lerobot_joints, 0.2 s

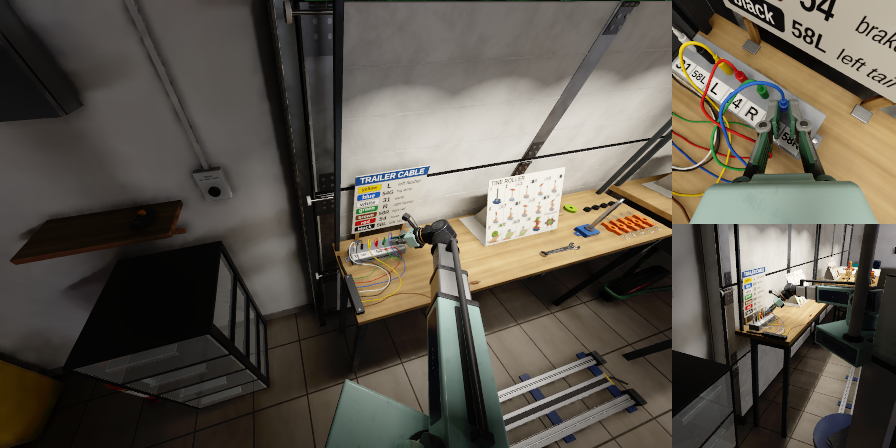R joints -3 83 83 87 45 -70 -79, 723 191 63, 22 67 -71, 95 -31 -1, 11. Torso joints 614. Base. Camera 31 199 806, 66 25 -71, 35 -93 0
{"j1.pos": -3.4, "j2.pos": 82.7, "j3.pos": 82.8, "j4.pos": 87.0, "j5.pos": 44.5, "j6.pos": -69.9, "j7.pos": -79.4, "grip.pos": 11, "t1.pos": 613.9, "forward.pos": 0.0, "left.pos": 0.0, "turn_left.pos": 0.0}

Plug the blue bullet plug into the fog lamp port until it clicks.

{"j1.pos": -3.4, "j2.pos": 82.8, "j3.pos": 82.7, "j4.pos": 86.9, "j5.pos": 44.6, "j6.pos": -69.9, "j7.pos": -79.4, "grip.pos": 27, "t1.pos": 614.0, "forward.pos": 0.1, "left.pos": -0.2, "turn_left.pos": 0.0}
